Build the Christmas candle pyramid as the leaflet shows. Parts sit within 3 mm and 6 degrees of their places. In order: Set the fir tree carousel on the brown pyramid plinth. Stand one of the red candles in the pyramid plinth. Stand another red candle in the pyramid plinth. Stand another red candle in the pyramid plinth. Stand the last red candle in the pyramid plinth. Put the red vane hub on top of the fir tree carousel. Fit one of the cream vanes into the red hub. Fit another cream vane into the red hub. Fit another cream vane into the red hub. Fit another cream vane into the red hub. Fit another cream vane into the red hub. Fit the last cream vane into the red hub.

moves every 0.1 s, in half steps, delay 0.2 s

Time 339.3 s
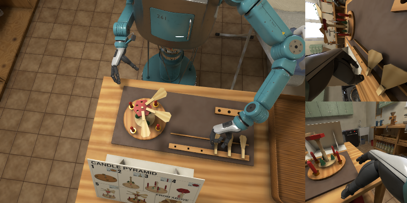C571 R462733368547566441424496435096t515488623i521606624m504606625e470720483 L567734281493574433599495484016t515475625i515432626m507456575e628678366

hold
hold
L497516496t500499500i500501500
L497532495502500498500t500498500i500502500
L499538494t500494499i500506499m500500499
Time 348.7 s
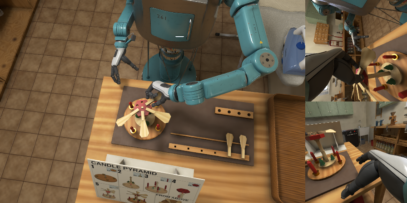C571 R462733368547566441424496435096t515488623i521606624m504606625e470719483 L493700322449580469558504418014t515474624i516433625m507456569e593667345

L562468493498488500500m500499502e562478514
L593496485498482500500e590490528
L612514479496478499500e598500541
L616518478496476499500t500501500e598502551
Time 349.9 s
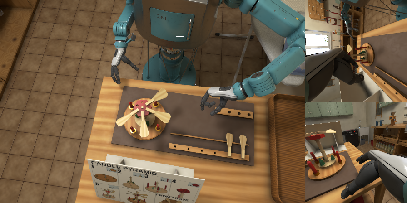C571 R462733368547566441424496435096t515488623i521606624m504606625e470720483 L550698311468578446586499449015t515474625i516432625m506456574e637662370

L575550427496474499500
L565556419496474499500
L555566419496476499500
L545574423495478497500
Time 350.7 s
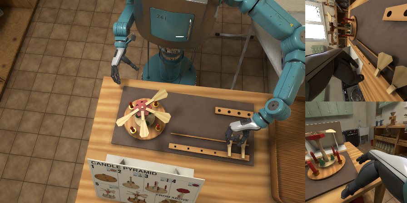C571 R462733368547566441424496435096t515488623i521606624m504606625e470720483 L581725280492575434598496483015t515474625i516432625m506456574e635670370

L499530496
L500512498
hold
hold
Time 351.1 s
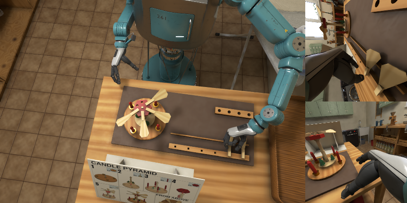C571 R462733368547566441424496435096t515488623i521606624m504606625e470720483 L582735278493574433599495484015t515474625i516432625m506456574e631675368

hold
hold
L498516498t500499500
L497532495t500496499i500502500
L498536492t500492498i500506499m500500498
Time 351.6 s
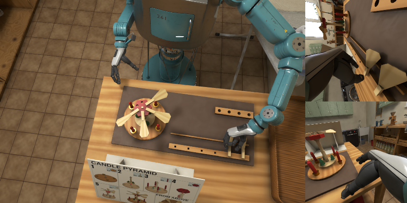C571 R462733368547566441424496435096t515488623i521606624m504606625e470720483 L582735278493574433599495484015t515474625i516432625m506456574e631675367

L498532492t500496500i500504500m500500501
L499520496t500497500i500504500m500500501
L500510498t500499501i500502501m500500501
Lt500497500i500503500
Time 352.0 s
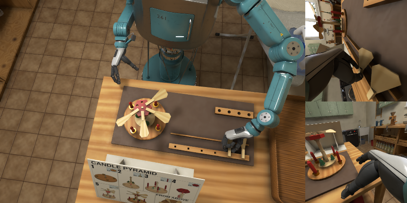C571 R462733368547566441424496435096t515488623i521606624m504606625e470720483 L582743276493574433599495484008t515469624i516436625m506456574e628680366

L500502500t500497500i500504500
Lt500496500i500505500
Lt500496500i500505500
Lt500501500i501505500
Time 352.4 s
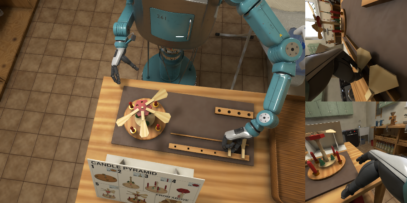C571 R462733368547566441424496435096t515488623i521606624m504606625e470720483 L582744276493574433599495484004t515467624i516439625m506456574e627681366

Lt500499500i500503500
Lt500494498i501506498m500500499
Lt501487496i501509496m500500497
Lt501485495i502512495
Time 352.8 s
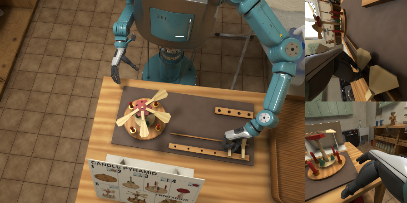C571 R462733368547566441424496435096t515488623i521606624m504606625e470720483 L582743276493574433599495484003t515467625i516443626m506456574e627681366

Lm500500497
L498496500m500500497
L498480500m500500497
L500460500m500500497
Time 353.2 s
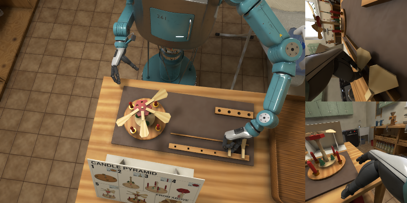C571 R462733368547566441424496435096t515488623i521606624m504606625e470720483 L582744276493574433599495484000t515465624i516443625m506456571e627681366

L500448498
L496446493t502487496m500500497
L489438478502498500500e496468482
L480428463502496500500e484466473
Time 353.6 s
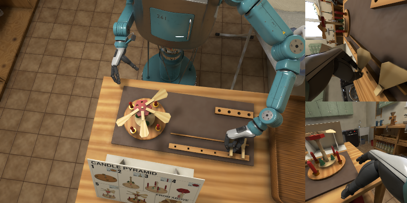C571 R462733368547566441424496435096t515488623i521606624m504606625e470720483 L581735276493574433599495484000t515465624i516443625m506456568e629677366

L468414454500496502500m500500497e472466465
L460408453500494502500
L440412476502492502500
L420424506502492502500m500499498
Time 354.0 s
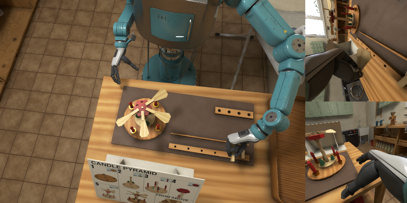C571 R462733368547566441424496435096t515488623i521606624m504606625e470720483 L576718268495575434599496487000t515465624i516443625m507456565e626670361

L410442537500494502500
L408458558500494502500e508466500
L406468567502494502500
L406470568503494504500
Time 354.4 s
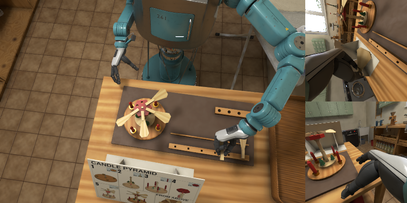C571 R462733368547566441424496435096t515488623i521606624m504606625e470719483 L559704271498575434600496492001t515465624i516443625m507455563e623663357

L404472569503494504500
L406472568503494504500
L406470567502494502500
L406470567502494502500
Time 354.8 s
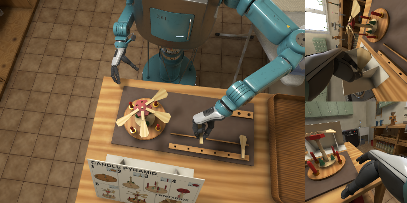C571 R462733368547566441424496435096t515488623i521606624m504606625e470720483 L539697286499576435600498496001t515465624i516443625m507455563e622657356

L406470567503494504500e443484469
L406470567503494504500
L406470567502494502500
L406472567502494502500
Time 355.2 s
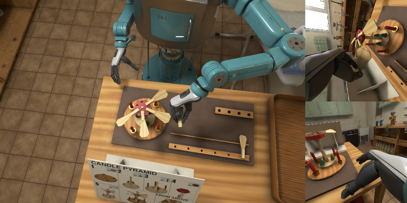C571 R462733368547566441424496435096t515488623i521606624m504606625e470720483 L519690301501577436600499501001t515465624i516443625m507455563e613655350

L406472567502494502500
L406472568502494502500e402478479
L411486563500494502500e405478487
L422508555500494502500e413496494
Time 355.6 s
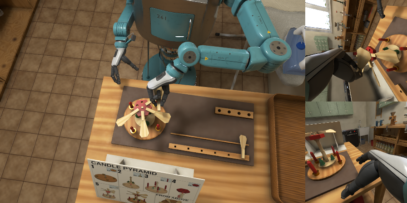C571 R462733368547566441424496435096t515488623i521606624m504606625e470719483 L498684315503578437600500505001t515465624i516443625m507455563e595652344

L443534540
L466554525
L486554511
L496544503
